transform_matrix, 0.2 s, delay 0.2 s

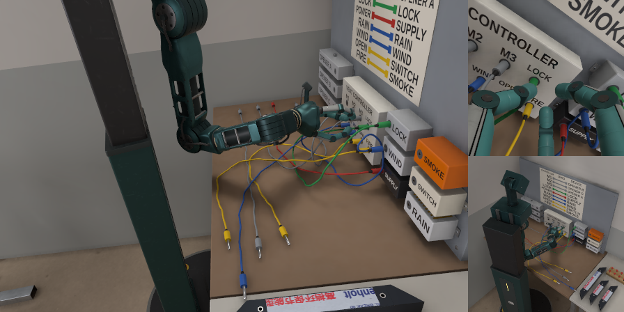R 465 -153 165, 95 -21 -21, -21 -98 2, 27, tips 0 -21 153, 19 11 152, -19 11 153. Base. Camera -55 -872 605, 21 83 -52, 94 -31 -11
matrix: 0.213 -0.212 0.954 0.465 -0.024 -0.977 -0.212 -0.153 0.977 0.022 -0.214 0.165; gripper: 0.027; thumb: 0.000 -0.021 0.153; index: 0.019 0.011 0.152; middle: -0.019 0.011 0.153
base: 0.000 0.000 0.000

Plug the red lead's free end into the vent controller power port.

matrix: 0.179 -0.054 0.982 0.462 0.188 -0.978 -0.088 -0.092 0.966 0.200 -0.165 0.183; index: 0.020 0.011 0.152
